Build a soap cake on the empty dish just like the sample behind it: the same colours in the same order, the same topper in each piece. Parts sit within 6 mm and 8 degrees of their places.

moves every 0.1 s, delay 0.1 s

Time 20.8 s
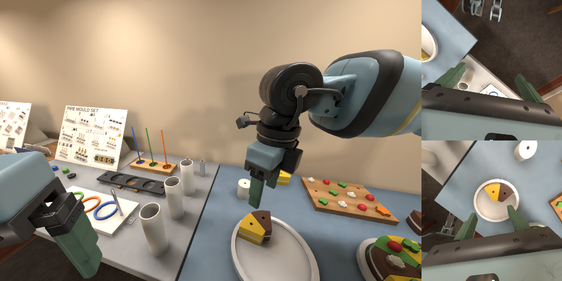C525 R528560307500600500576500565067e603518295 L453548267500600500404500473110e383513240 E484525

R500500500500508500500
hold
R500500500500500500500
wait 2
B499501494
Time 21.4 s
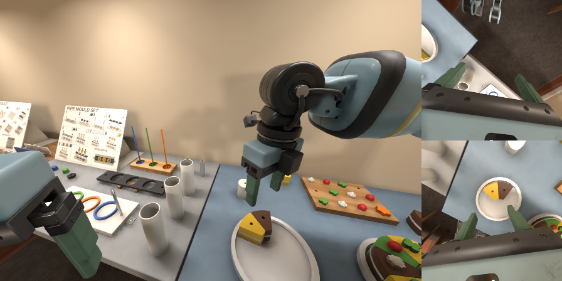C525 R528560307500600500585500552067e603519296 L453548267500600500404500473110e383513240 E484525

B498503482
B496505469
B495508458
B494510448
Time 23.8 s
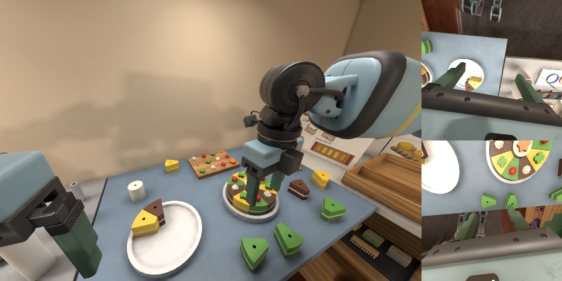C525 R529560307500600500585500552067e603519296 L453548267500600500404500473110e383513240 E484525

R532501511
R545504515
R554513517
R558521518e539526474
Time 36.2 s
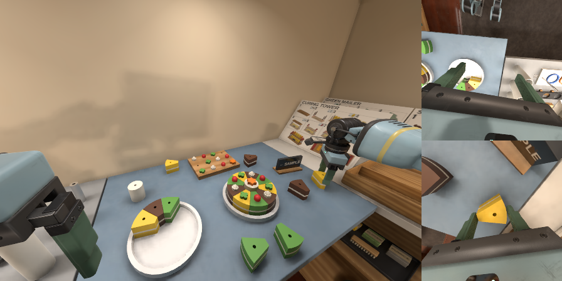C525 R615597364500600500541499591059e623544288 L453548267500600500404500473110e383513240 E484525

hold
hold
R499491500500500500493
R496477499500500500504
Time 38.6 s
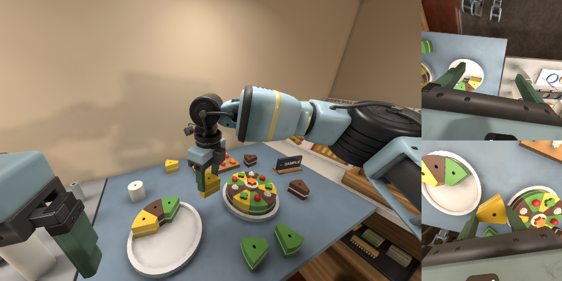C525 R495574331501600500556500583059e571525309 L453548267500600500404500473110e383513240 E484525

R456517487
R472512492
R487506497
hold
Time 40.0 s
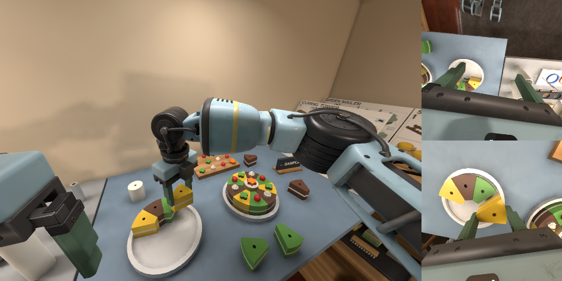C525 R478581326500600500559500581059e553529309 L453548267500600500404500473110e383513240 E484525

R499515498
R498516498
R499517499
R500517499e499504501
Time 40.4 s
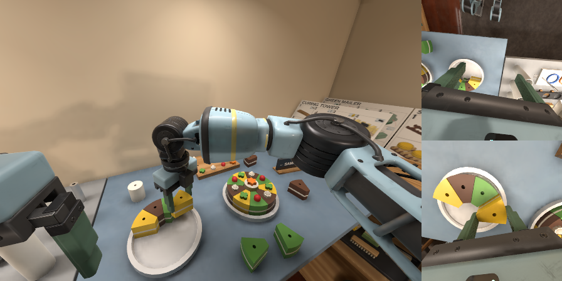C525 R477587325500600500559500581059e553531310 L453548267500600500404500473110e383513240 E484525

R500516500
R500511500
R500507500
R500503500
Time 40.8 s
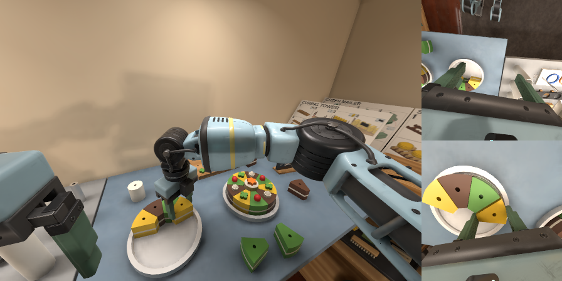C525 R477593325500600500559500581059e552534311 L453548267500600500404500473110e383513240 E484525

hold
hold
R500500500
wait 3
R500500500500500500510
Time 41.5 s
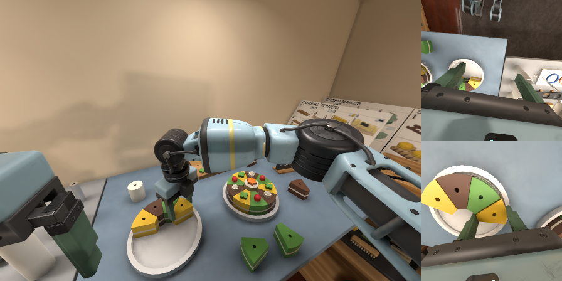C525 R477594325500600500559500581059e552534311 L453548267500600500404500473110e383513240 E484525

R500500500500500500508
hold
hold
R500496500
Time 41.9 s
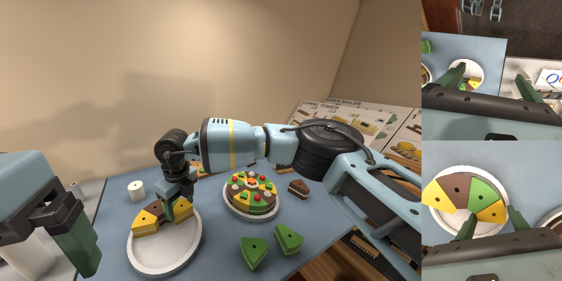C525 R477594325500600500559500581067e552534311 L453548267500600500404500473110e383513240 E484525

R500488500
R505477501500499500500
R515468504500496500500
R529470507500493500504
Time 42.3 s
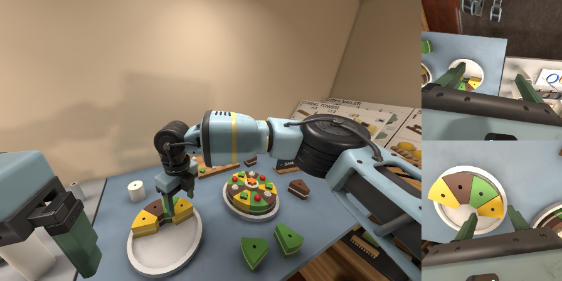C525 R479587325500600500558500582067e553531310 L453548267500600500404500473110e383513240 E484525

R544481512500489500500
R555494514500487500500
R560499515500486500500
R561500515500485499500e552503493
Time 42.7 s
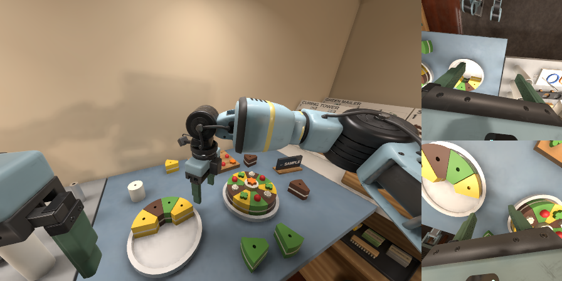C525 R499580330499600500543500590071e570529310 L453548267500600500404500473110e383513240 E484525

R562500515500485499500e552504489
R562500515500485500500e550505486
R562501516500485500500
R562500516500485499500
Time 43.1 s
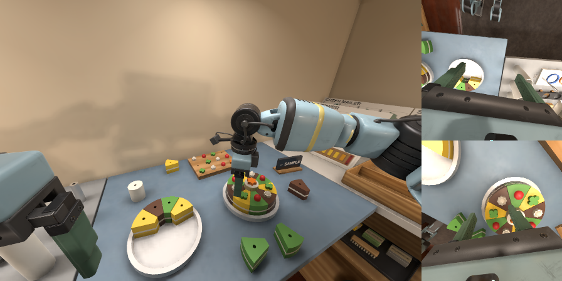C525 R525580337499600500522500598071e592531305 L453548267500600500404500473110e383513240 E484525

R561500515500485499500
R561500515500485499500
R562500516500485499500
R563500516500485499500e529505479
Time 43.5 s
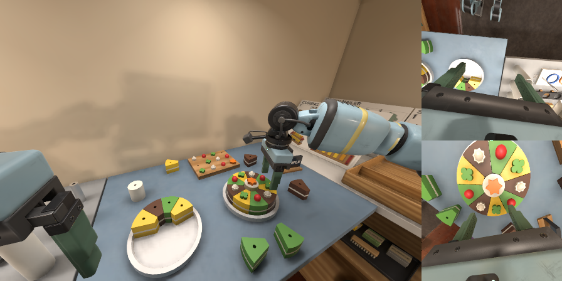C525 R551580343500600500500500600071e610535297 L453547267500600500404500473110e383512240 E484525

R562500516500485500500
R558503514500486500500
R549511512500488499500
R535517509500491499500
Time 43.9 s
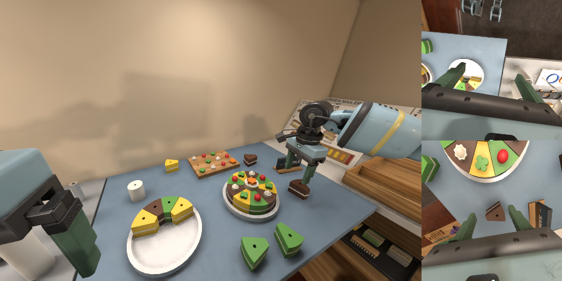C525 R577581349499600500479500598071e621538289 L453547267500600500404500473110e383512240 E484525

R519518505500495499500
R507514502501498500500
R501508500
hold
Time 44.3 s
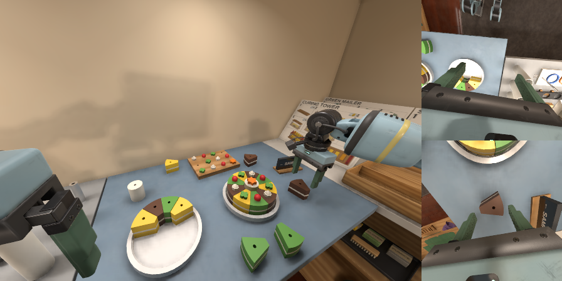C525 R584588351500600500473500596071e624542286 L453547267500600500404500473110e383512240 E484525

R500500500
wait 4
R501506500
R501512500
R501516499
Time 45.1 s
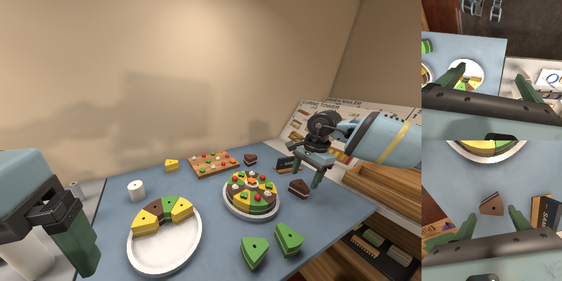C525 R584589351500600500473499596071e625542286 L453547267500600500404500473110e383512240 E484525

R501516500
R501515500
R500512500500499500482
R500508500
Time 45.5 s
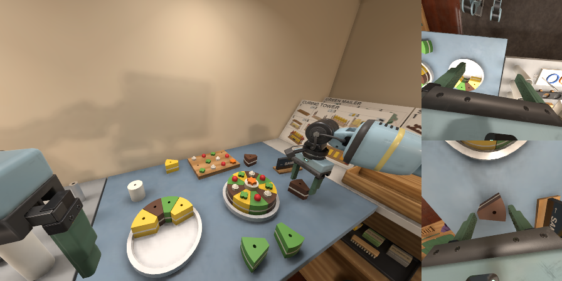C525 R585595351500600500473500596071e625544285 L453547267500600500404500473110e383512240 E484525

R500504500
Re499497500
hold
R500503500500500500493
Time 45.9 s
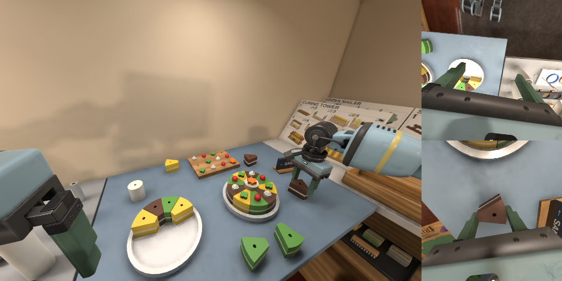C525 R585597351500600500472500596059e625545286 L453547267500600500404500473110e383512240 E484525

R500503500500500500504
R500501500
R500492500
R499480500500501500500
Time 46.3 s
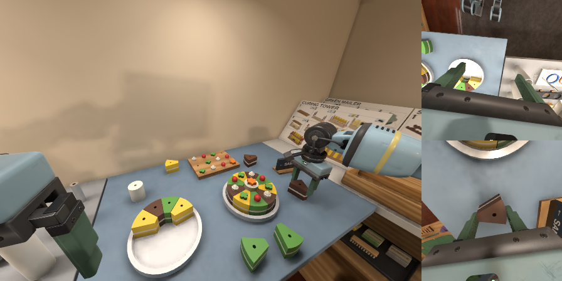C525 R585597351500600500472500596059e625545286 L453548267500600500404500473110e383513240 E484525

R495463499500502500500
R490453497500504500500
R476453493500511500500
R462462487499517500500e486482510
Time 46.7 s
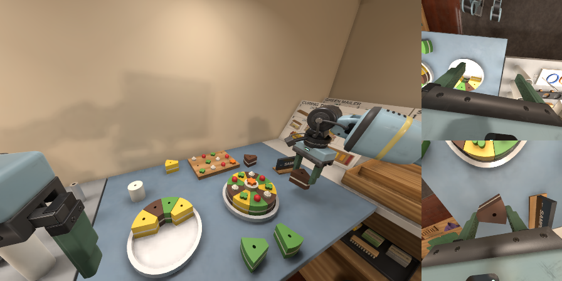C525 R582581350500600500477500597059e624541287 L453548267500600500404500473110e383513240 E484525

R449477483499522500500e482483513
R442491481500526500500e479486515
R439499480500527500500
R439500479500528501500
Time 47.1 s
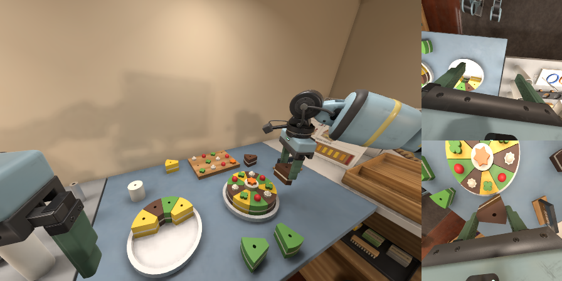C525 R560573343501600500511500599059e617534292 L453547267500600500404500473110e383512240 E484525

R439500479500528501500
R440500479500528501500
R439500479499528501500e462486517
R440500480499528501500e458483515
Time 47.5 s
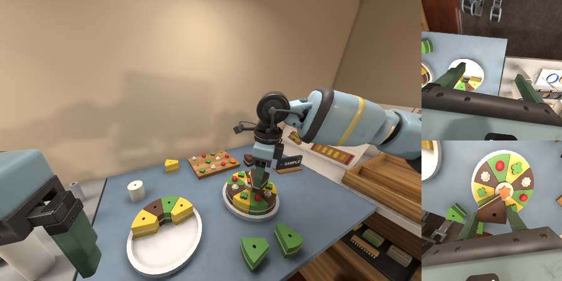C525 R534573334500600500550500587059e604530300 L453547267500600500404500473110e383512240 E484525

R440499480500527500500
R440500479500527500500
R439499479500528501500
R440501480500528501500
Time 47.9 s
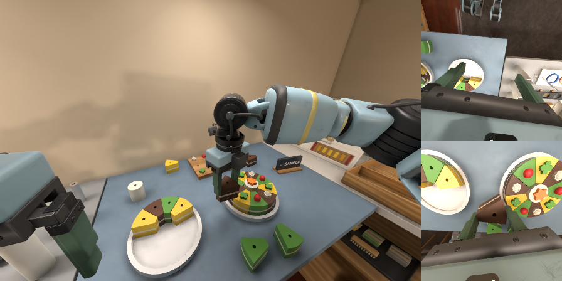C525 R508573325500600500580500560059e584524306 L453548267500600500404500473110e383513240 E484525

R445507482500525500500e451491502
R453514484500521500500
R469516490500515501500
R484515494500508501500
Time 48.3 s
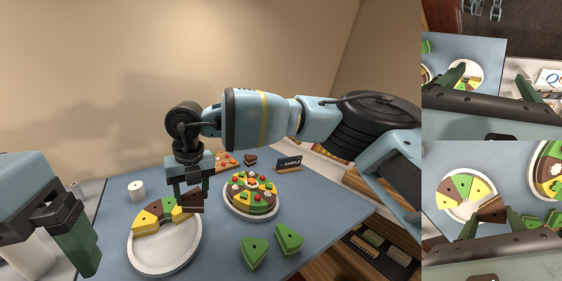C525 R486577318501600500595500530059e563521308 L453548267500600500404500473110e383513240 E484525

R495509498
R499503500500501500500
hold
hold
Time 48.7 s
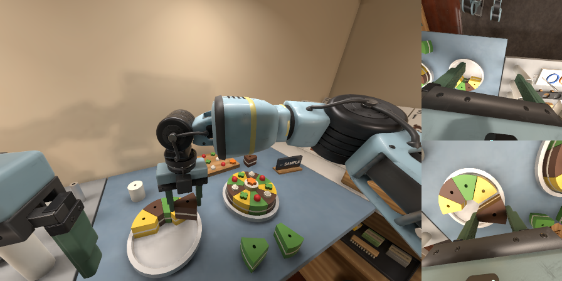C525 R483580317500600500597500525059e559523308 L453548267500600500404500473110e383513240 E484525

hold
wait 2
R501504499
R501508499500499500500
R499512500
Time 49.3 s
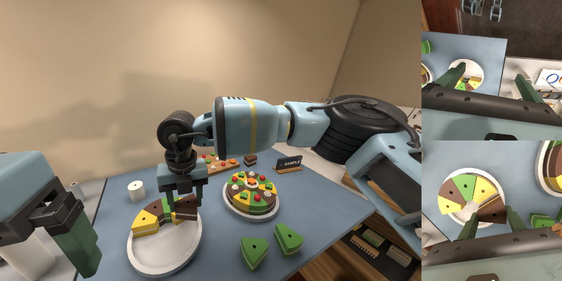C525 R483581317500600500597500525059e559523308 L453548267500600500404500473110e383513240 E484525

R498515500
R498517500
R498517500
R499516500
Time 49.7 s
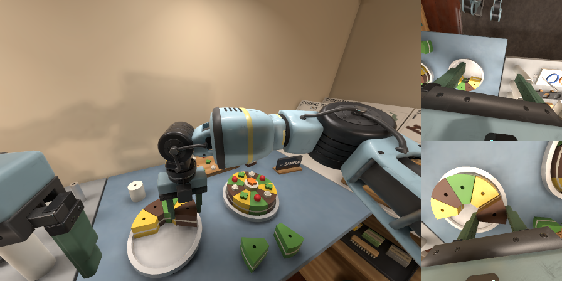C525 R483588317500600500597500526059e559526309 L453548267500600500404500473110e383513240 E484525

R500516499
R500512500
R500507500
R500503500
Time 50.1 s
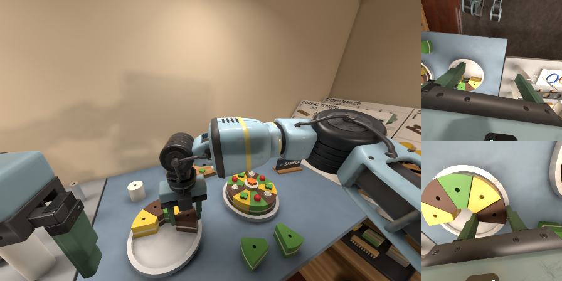C525 R482594317500600500597500526059e558529310 L453548267500600500404500473110e383513240 E484525

hold
hold
R500501500500500500510
R500501500500500500508
hold
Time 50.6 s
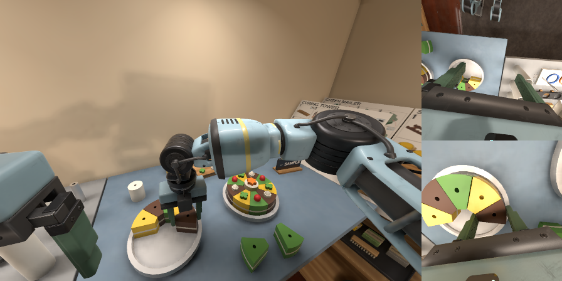C525 R482594317500600500597500526067e558530310 L453548267500600500404500473110e383513240 E484525

hold
R500494500 L496500500500498500500
R500485500 L488500499500495500500
R506474499500504500500 L474502498500490500500
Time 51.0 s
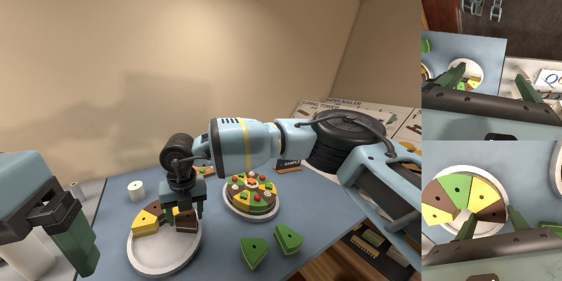C525 R482593317500600500597500526067e558529310 L452548267500600500404500471110e383513239 E484525

R516467497500511500500 L459506497500484500500
R531470495500519500504e532479493 L447512497500479500500
R547483493500528500500e546484492 L441518496500476500500
R558495492499535500500e556491490 L441521496500476500500
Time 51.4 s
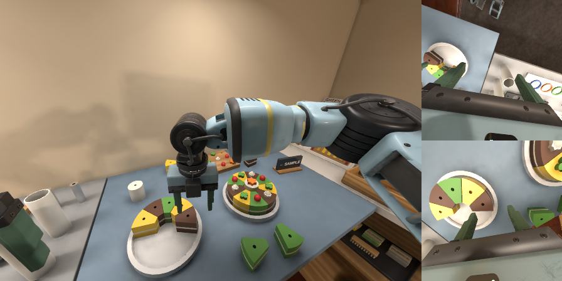C525 R492581316500600501600500506071e566522308 L433551266500600500415500448110e373519228 E484525

R562499491499538500500e559494486 L443522496499477500500
R562500491499538500500 L453517497499481500500
R562500491499538499500e560510481 L468511498500487501500
R563500491499538499500e559520479 L482505500500493501500
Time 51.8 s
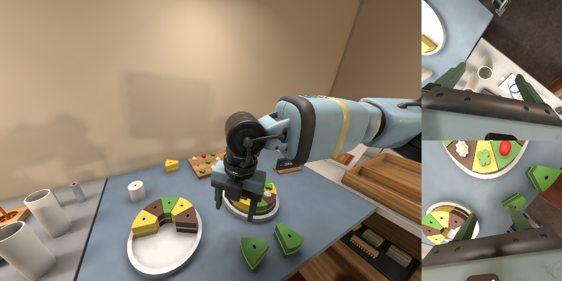C525 R518580312499600500588501453071e591520302 L411560265501600500435500424110e363531211 E484525

R563501491499538499500e559526475
R557506492499534500500
R547514493500528499500
R533518495500520499500
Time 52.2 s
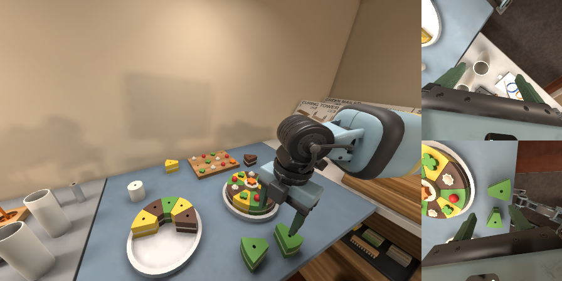C525 R543582308499600500552501415071e615529291 L408560265500600500438500422110e362532208 E484525

R516518498500510499500
R506513500499504499500 L499500500
R501506500
R500501500500500500500
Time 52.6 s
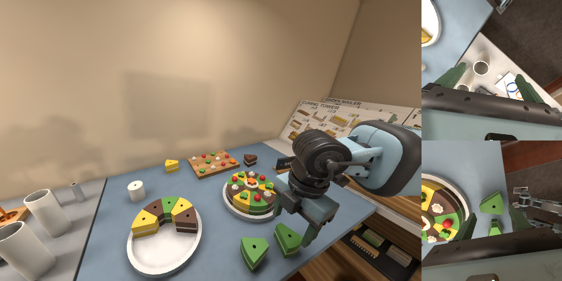C525 R549588307500600500539500408071e623534286 L408560265500600500438500422110e362532208 E484525

hold
R500500500
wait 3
R500506500
R501513500
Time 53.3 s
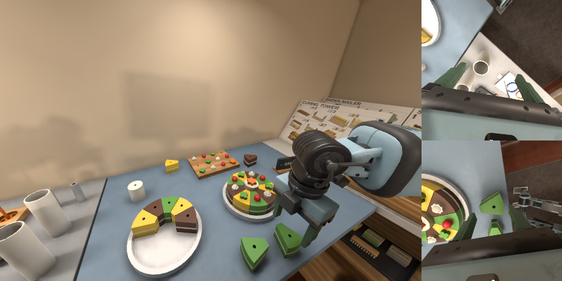C525 R549588307500600500540500408071e623535286 L408560265500600500438500422110e362532208 E484525

R501517500
R501517500
R500515500
R500512500500500500482
